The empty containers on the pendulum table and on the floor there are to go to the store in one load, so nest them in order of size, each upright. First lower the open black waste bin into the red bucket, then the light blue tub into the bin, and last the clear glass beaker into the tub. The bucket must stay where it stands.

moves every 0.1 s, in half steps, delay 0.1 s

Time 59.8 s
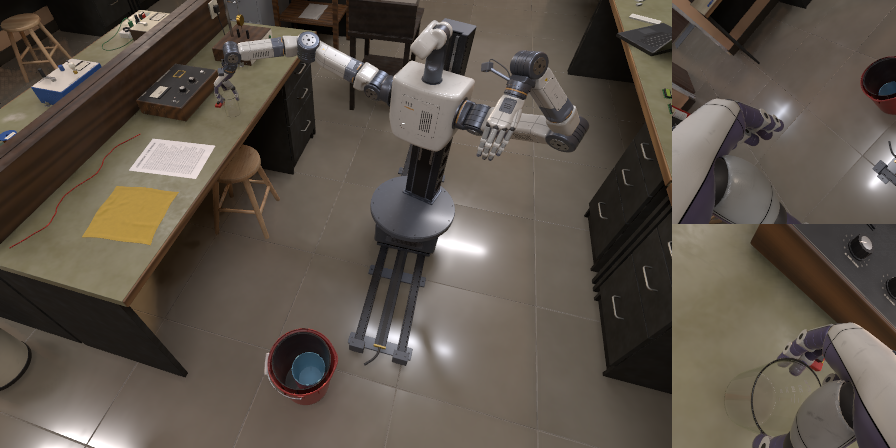C551 R372761649523597494406524524065t515509624i524589625m506589625r490540564l479539558e465711665 L607691479500600500556500583096t515512623i521394624m504394625r487393622l472396602e677703504

Rt502526496i499485500m499484498r500500497l501501497
hold
Rr500500497
R500500500m500485498r500500497l500500498
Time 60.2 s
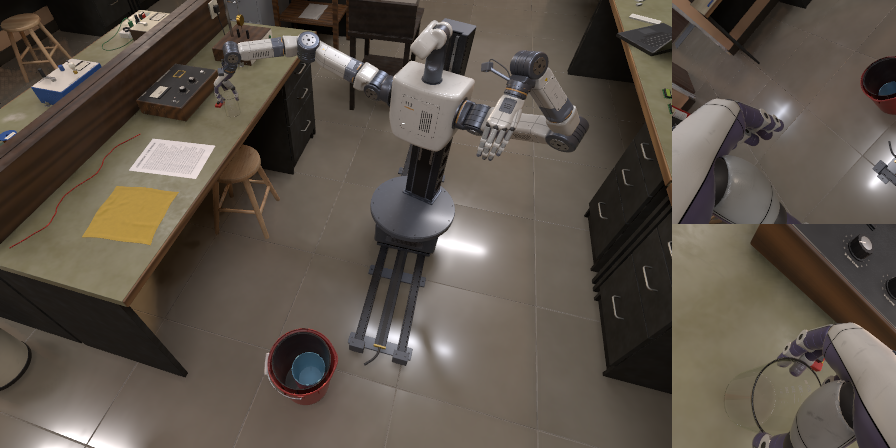C551 R372761649523597494406524524064t516510624i524589626m506588625r490540561l479540555e465711665 L607691479500600500556500583096t515512623i521394624m504394625r487393622l472396602e677703504

R500482500
R500456500r500501497l500500498
R512436496
R529430492
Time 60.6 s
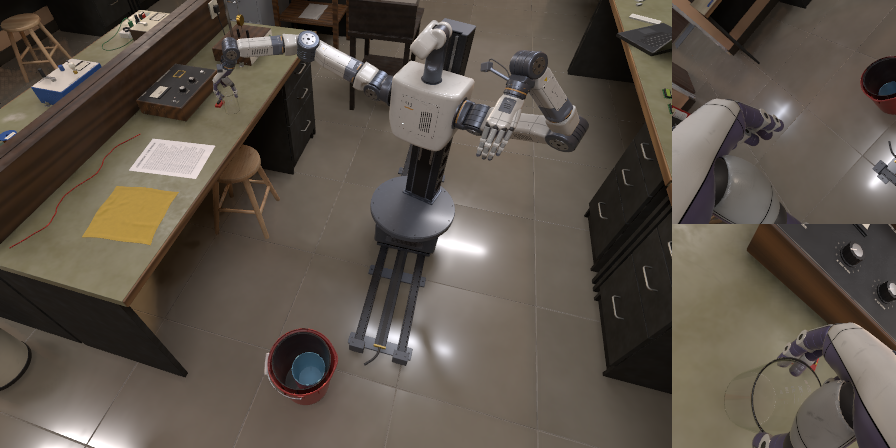C551 R372755649523597494406524524064t516510624i524589626m506589625r490540558l479540552e465709664 L606691479500600500556500583096t515512623i521394624m504394625r487393622l472396602e677703504

R551444479t501526496r499501499l500501499e534462535
R572468467500502500500e545464551
R587486457500506500500e549470556
R594498449499508498500t500526496r500502499l500501499e549472549
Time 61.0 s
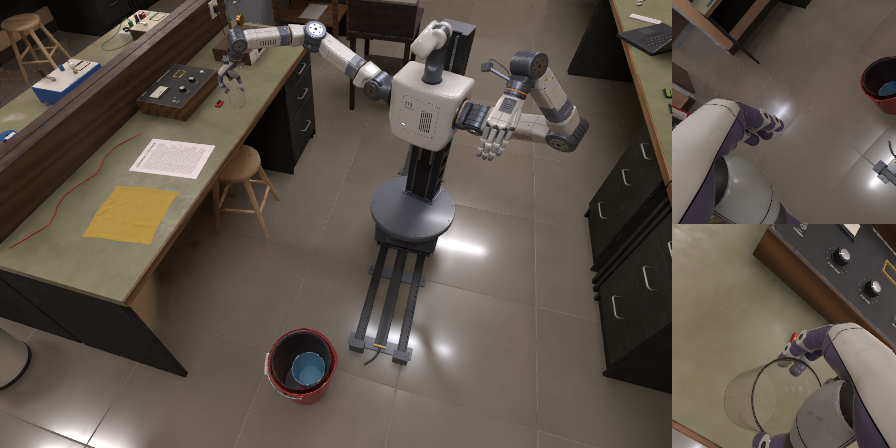C551 R384746644522597494406523525064t516510624i524589626m506589625r490541557l478541551e472702671 L607691479500600500556500583096t515512623i521394624m504394625r487393622l472396602e677703504

R596510445499508498500e543472538
R597520443499506498500e539474529
R592534443501506497500e533478519
R584550446501508497500e522484511
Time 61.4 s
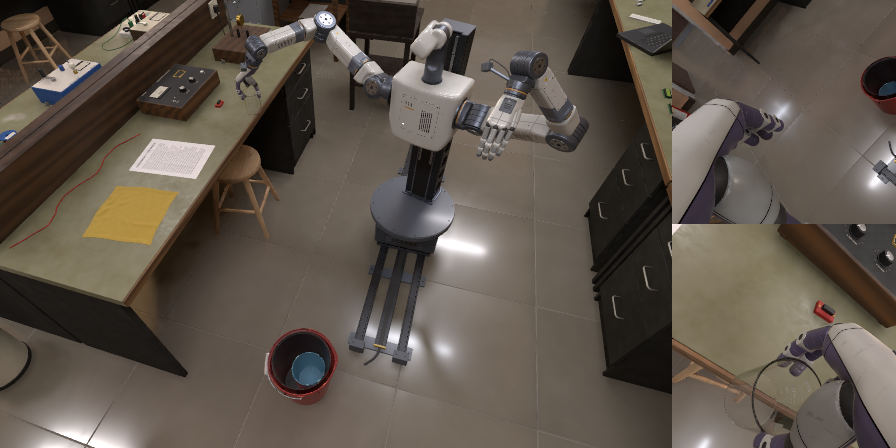C551 R404748632522597493407523530064t515510624i524589626m506589625r490543556l478542551e482696680 L607691479500600500556500583096t515512623i521394624m504394625r487393622l472396602e677703504

R578566448499508498500e512490506
R570574454499508498500
R566582459499508498500
R564586458499506498500
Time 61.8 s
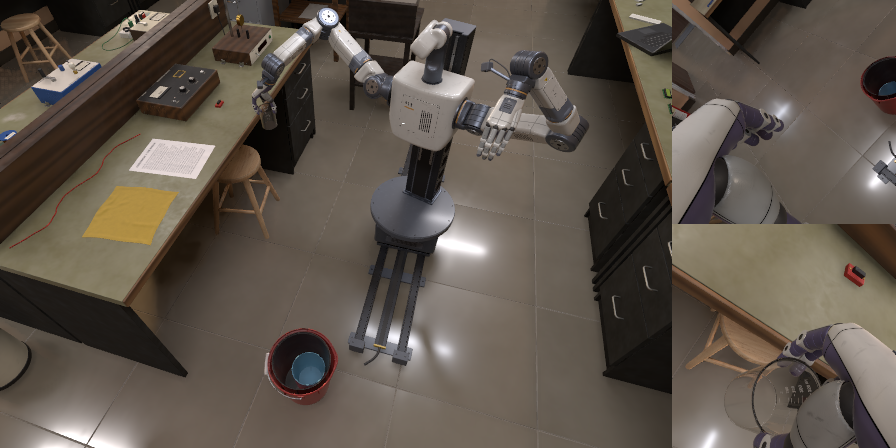C551 R420762622522597491409523535064t515510624i524589626m506589625r490543556l478542551e485694681 L607691479500600500556500583096t515512623i521394624m504394625r487393622l472396602e677703504

R562588459499506498500
R562588459502508499500
R560586461500508500500
R560586461500506500500
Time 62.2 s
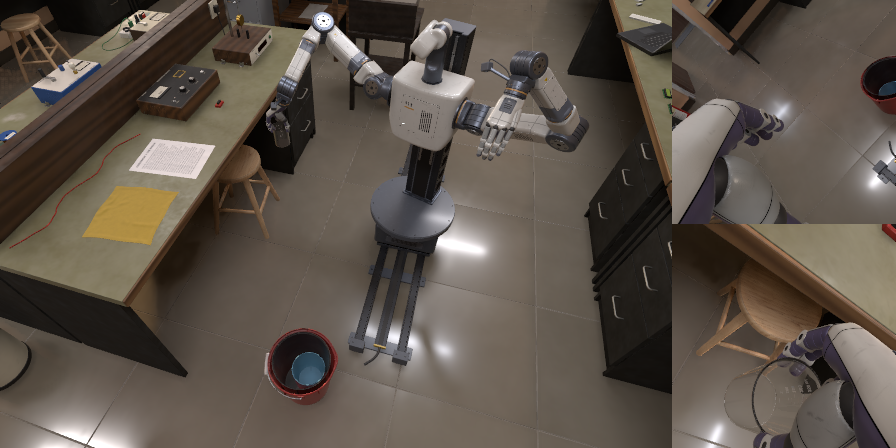C551 R433780613522597491411523540064t515510624i524589626m506589625r490543556l478542551e480697679 L607691479500600500556500583096t515512623i521394624m504394625r487393622l472396602e677703504

R562586459499506498500
R562586459499506498500e452570477
R555576464499506498500e456580479
R545562471500506500500e465582488
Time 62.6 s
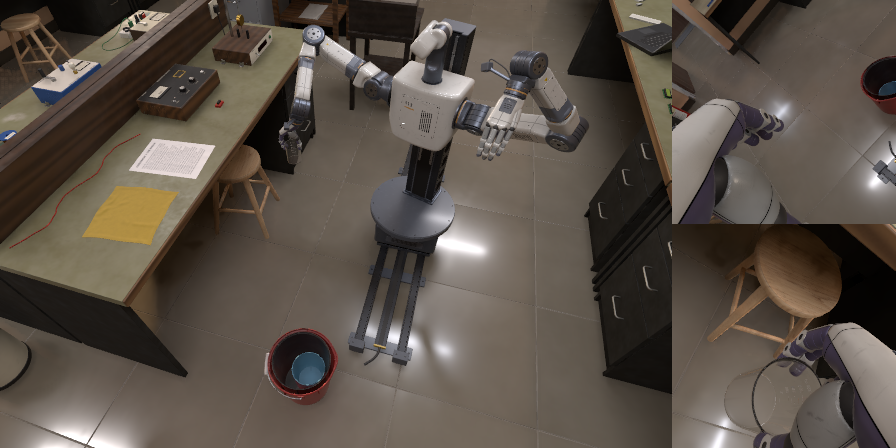C551 R446799605522597489413524544064t515510624i524589626m506589625r490543556l478542551e471708674 L607691479500600500556500583096t515512623i521394624m504394625r487393622l472396602e677703504

R534548476
R533546477500504500500e483636507
R531546478500504500500e501688516
R533550482499506498500e516686506
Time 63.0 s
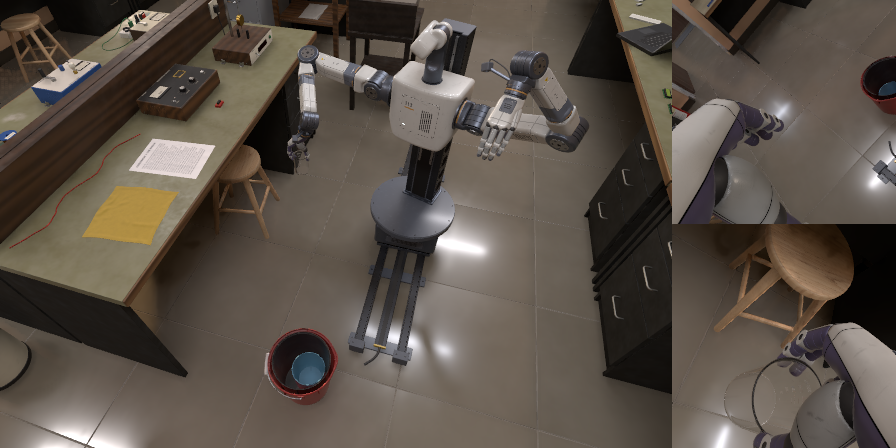C551 R453809600521597489415524547064t515510624i524589626m506589625r490543556l478542551e465729673 L607691479500600500556500583096t515512623i521394624m504394625r487393622l472396602e677703504

R536550475e517638486
R538550474500504500500e515602475
R539552473
R533544477500504500500t502526496
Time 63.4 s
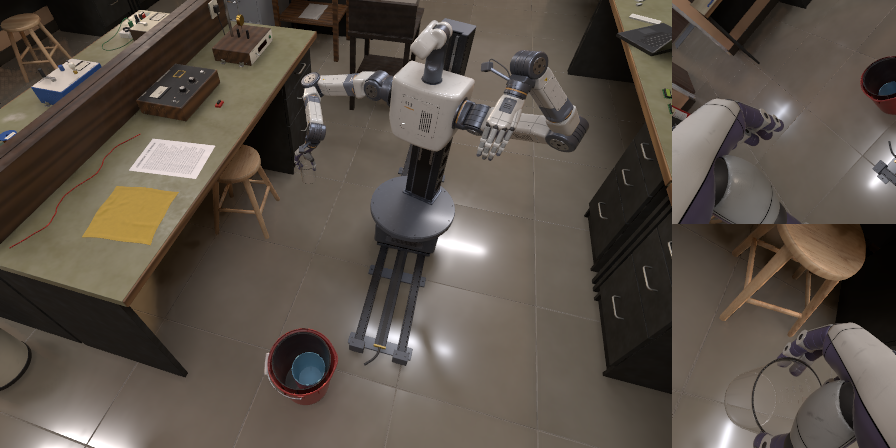C551 R460820595521597488417524550064t515510624i524589626m506589625r490543556l478542551e468761672 L607691479500600500556500583096t515512623i521394624m504394625r487393622l472396602e677703504

R518526487
R505506497
hold
hold
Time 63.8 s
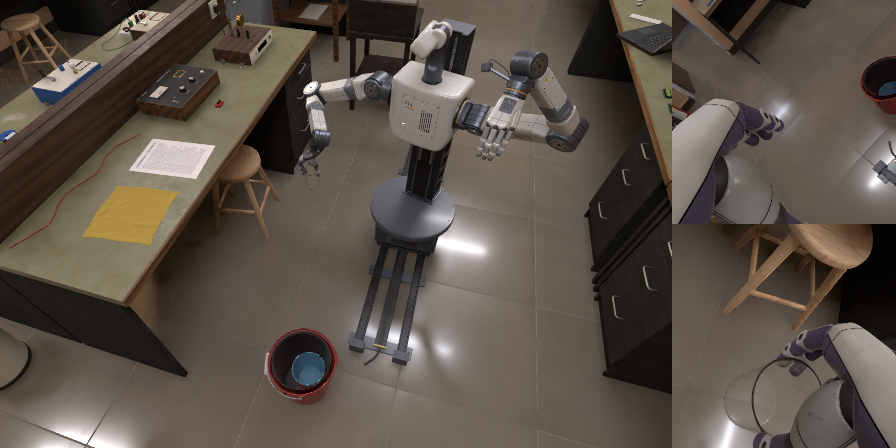C551 R464825592521597487417524551064t515510624i524589626m506589625r490543556l478542551e470770668 L607691479500600500556500583096t515512623i521394624m504394625r487393622l472396602e677703504

B501501500
B505502502
R502500499501500502500 B513504505
B521506508
B528508510
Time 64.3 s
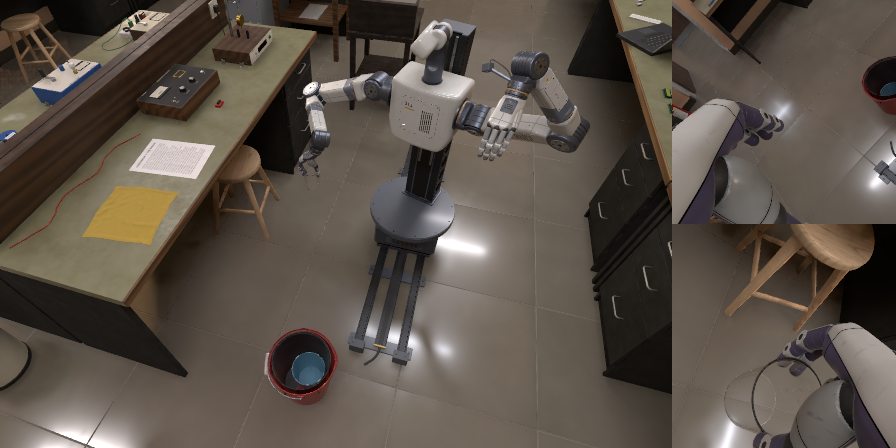C551 R464824590521597487417524550064t515510624i524589626m506589625r490543556l478542551e469770665 L607691477500600500555500583096t515512623i521394624m504394625r487393622l472396602e677703502

B535511512
B542512515
L502502496 B548513517
B553514519
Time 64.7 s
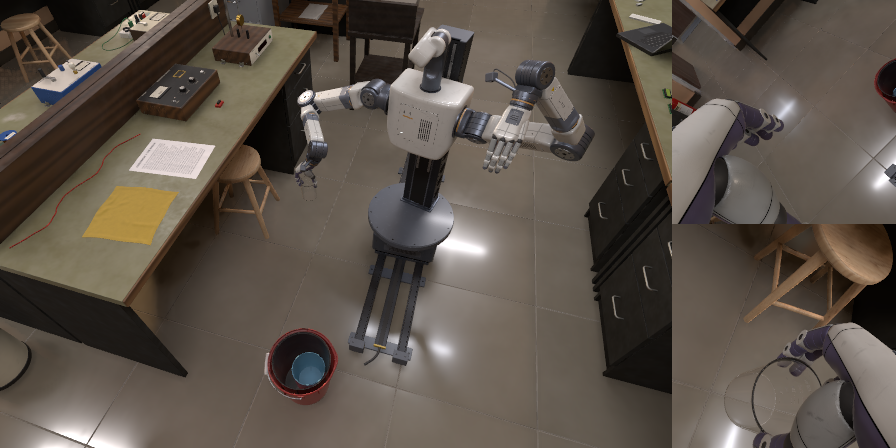C551 R460824571521597489415524547064t515510624i524589626m506589625r490543556l478542551e463770646 L608691464500600500552500585096t515512623i521394624m504394625r487393622l472396602e676703491

B559515521
B563515522
B566514523
B570513525
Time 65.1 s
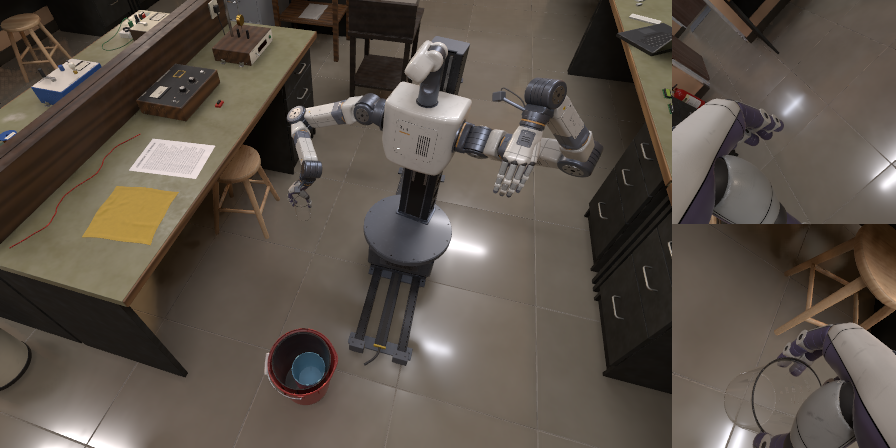C551 R455825539521597490412524542064t515510624i524589626m506589625r490543556l478542551e453770615 L608691440500600500547500588096t515512623i521394624m504394625r487393622l472396602e676703472

B572513526
B572512525
B573510525
B573509525
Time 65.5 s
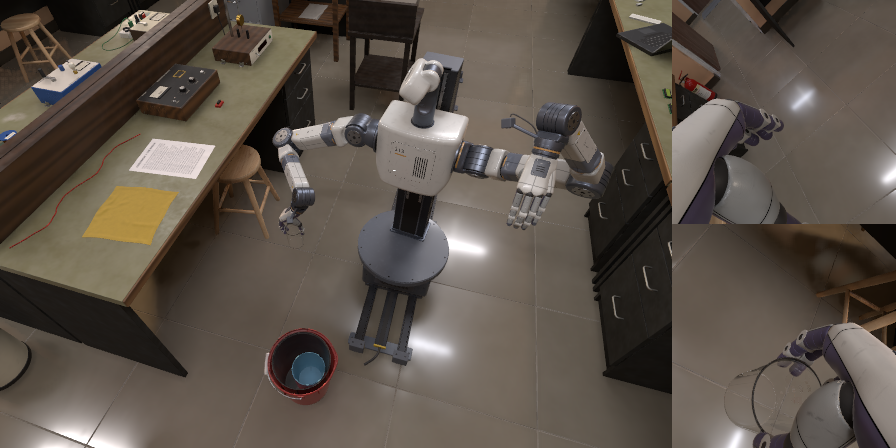C551 R449825501522597492410524536064t515510624i524589626m506589625r490543556l478542551e442770576 L609691413500600500540500591096t515512623i521394624m504394625r487393622l472396602e674703450

B570508524
R500498500 B566506523
B564504522
B559503521
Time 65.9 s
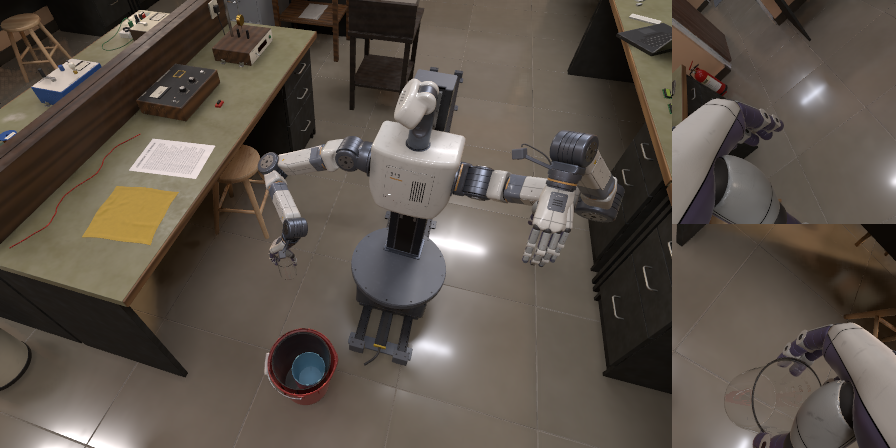C551 R443825463523597493407524529064t515510624i524589626m506589625r490543556l478542551e431770538 L610691388500600500534500594096t515512623i521394624m504394625r487393622l472396602e672703429

B555502519
B549501517
B542500514
B534500512
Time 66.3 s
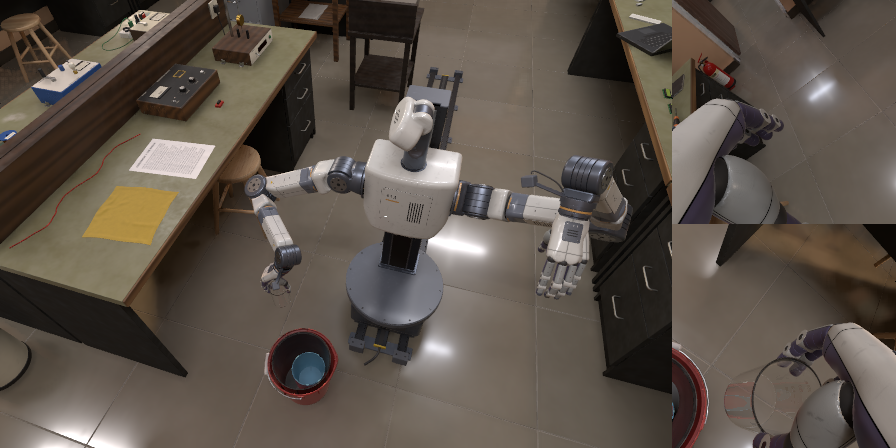C551 R440825434523597495406524524064t515510624i524589626m506589625r490543556l478542551e423770508 L610691368500600500528500596096t515512623i521394624m504394625r487393622l472396602e669703412

B527500510
B520499507
B512499504
hold
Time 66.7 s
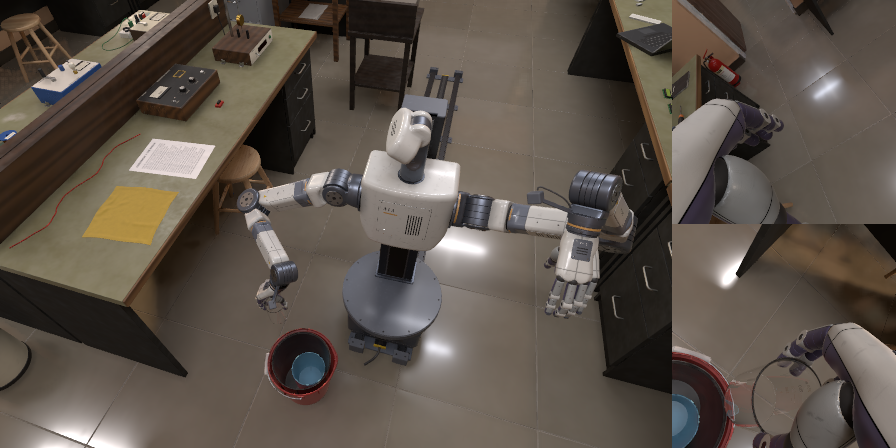C551 R438825418523597495405524521064t515510624i524589626m506589625r490543556l478542551e419770492 L610691358500600500526500597096t515512623i521394624m504394625r487393622l472396602e668703404

hold
hold
hold
hold
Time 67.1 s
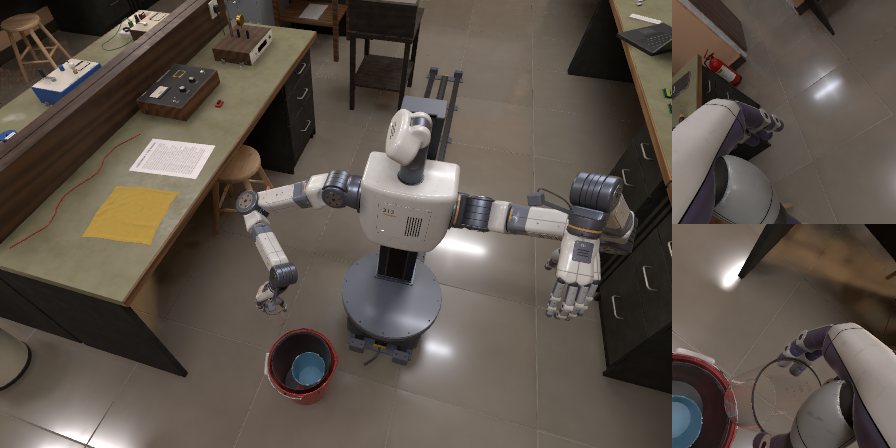C551 R438824418523597495405524521064t515510624i524589626m506589625r490543556l478542551e419770491 L610691357500600500525500597096t515512623i521394624m504394625r487393622l472396602e668703403

Ri498485499m501485497
hold
hold
hold
R500506500 L500506500
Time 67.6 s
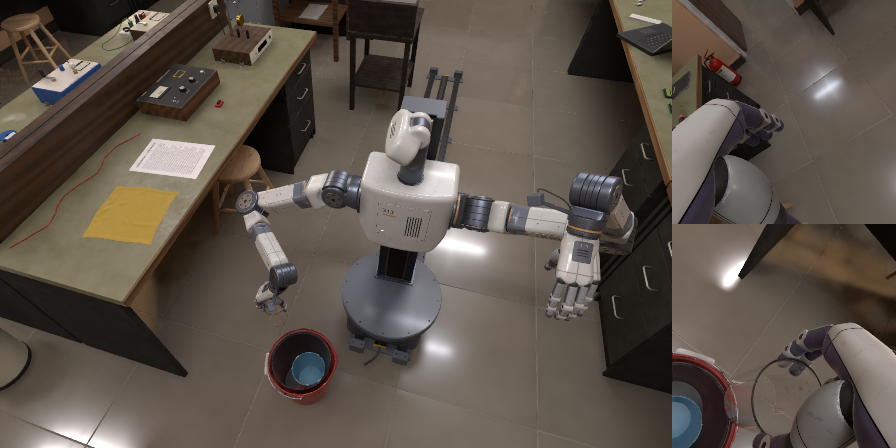C551 R438825417523597495405524521064t515509624i524589625m507588625r490543556l478542551e419770491 L610691357500600500525500597096t515512623i521394624m504394625r487393622l472396602e668703403

R500518500e500518500 L500520500e500518500
R500536500e500536500 L500536500e500536500
R500550500e500548500 L500550500e500548500
R500552500e501548502 L500552500e503550501
